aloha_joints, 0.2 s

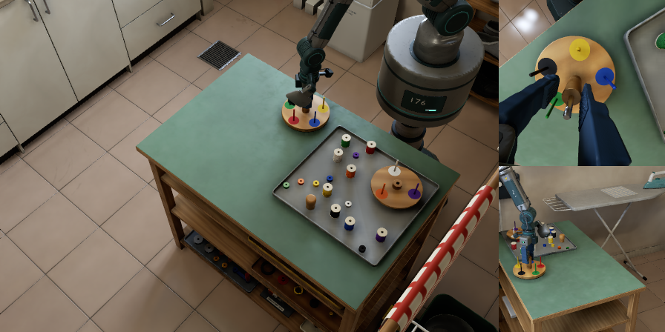R joints 57 38 117 0 25 18, 287 -402 896, 0 0 -100, 96 27 0, 38. Torso joints 247. Base. Camera 1568 -210 2331, -55 -18 -81, -26 96 -4
[1.001, 0.662, 2.046, -0.008, 0.430, 0.307, 0.43, 0.247, 0.000, 0.000, 0.000]

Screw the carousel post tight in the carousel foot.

[1.002, 0.654, 2.064, -0.002, 0.429, -0.187, 0.43, 0.247, 0.000, 0.000, 0.000]
